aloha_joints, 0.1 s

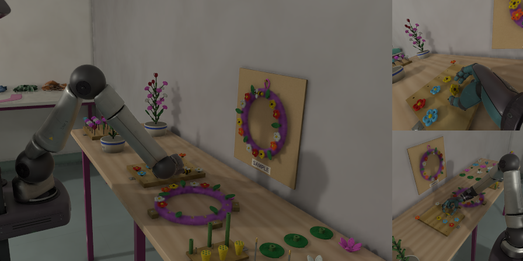R joints 50 37 21 108 71 63 -83, 505 -27 42, -3 80 -60, 95 21 22, 42, tips 15 18 124, 24 75 125, 6 75 125, -10 40 66, -22 39 60. Torso joints 466. Base. Camera -92 -1206 557, 51 82 -26, 85 -52 3
[0.865, 0.640, 0.367, 1.880, 1.242, 1.091, -1.446, 0.43, 0.015, 0.018, 0.124, 0.024, 0.075, 0.125, 0.006, 0.075, 0.125, -0.010, 0.040, 0.066, -0.022, 0.039, 0.060, 0.466, 0.000, 0.000, 0.000]

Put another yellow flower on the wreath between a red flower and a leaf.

[0.861, 0.652, 0.369, 1.885, 1.249, 1.080, -1.464, 0.43, 0.015, 0.018, 0.124, 0.024, 0.075, 0.125, 0.006, 0.075, 0.125, -0.010, 0.040, 0.066, -0.021, 0.039, 0.060, 0.466, 0.000, 0.000, 0.000]
